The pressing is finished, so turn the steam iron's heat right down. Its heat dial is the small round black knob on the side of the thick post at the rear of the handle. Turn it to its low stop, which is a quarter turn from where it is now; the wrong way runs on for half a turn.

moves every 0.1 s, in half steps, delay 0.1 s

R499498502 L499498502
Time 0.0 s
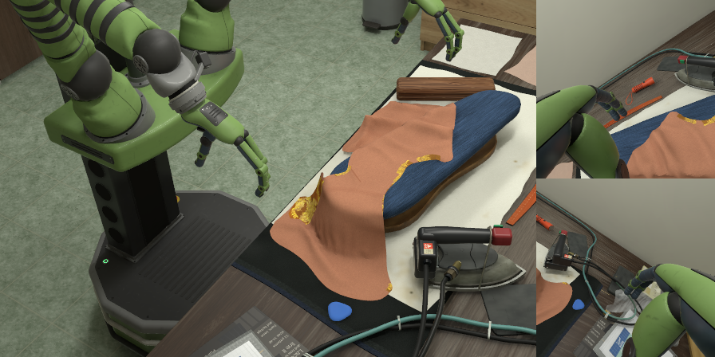C541 R464711490500600500582500443118t515472641i523610644m506610644e370632561 L570725610500600500418500557118t515527641i523390644m506390644e491636693

Ri499500500m500498500
Ri497500500m499475497
Ri495500500m498441479
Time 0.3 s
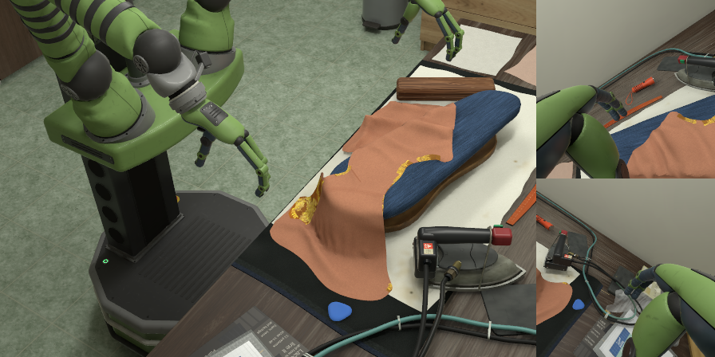C541 R464711490500600500582500443118t515472641i523610644m506609644e370632560 L570725610500600500418500557118t515527641i523390644m506390644e491636693

Ri493500500m500431451
Rm502452449
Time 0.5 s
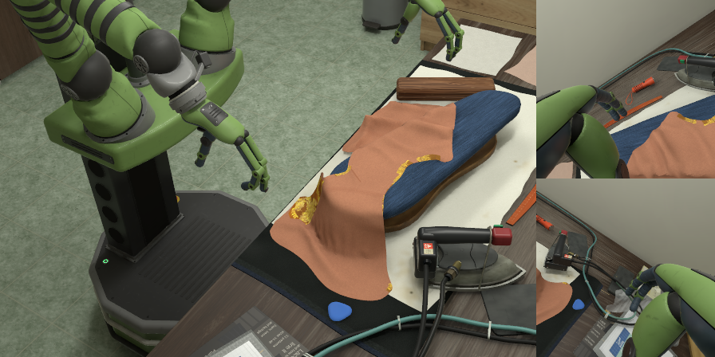C541 R464711490500600500582500443101t515472641i519610644m504566633e370632560 L570725610500600500418500557118t515527641i523390644m506390644e491636693

Rm502481461
hold
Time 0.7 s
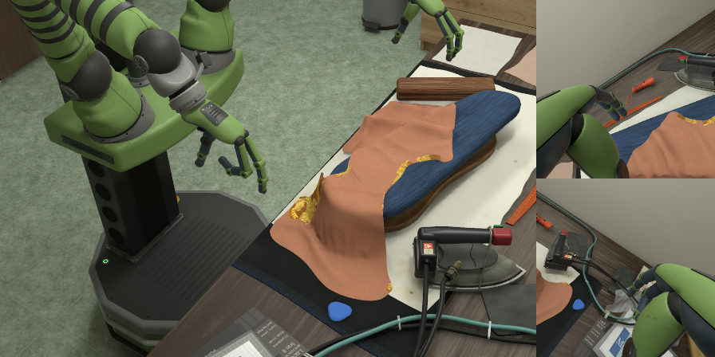C541 R464711490500600500582500443085t515472641i515610644m506536594e370632560 L570725610500600500418500557118t515527641i523390644m506390644e491636693

Rm500499492
Rt500501500i500499500
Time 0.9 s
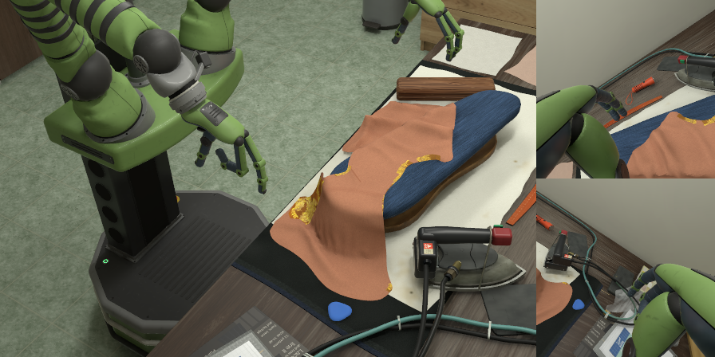C541 R464711490500600500582500443085t515472641i515610644m506534584e370632560 L570725610500600500418500557118t515527641i523390644m506390644e491636693

R513498509497500501500t500506502i500494500m500500498
R537500517496498502500t500511502i500488500
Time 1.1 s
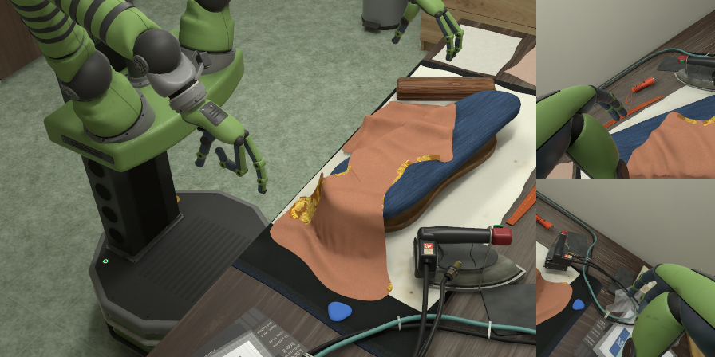C541 R465711490500600500582500443083t515473641i515610644m506534582e370632560 L570725610500600500418500557118t515527641i523390644m506390644e491636693

R568504531495496504500t500511504i500488500
R596508540491494506500t500512501i500488500
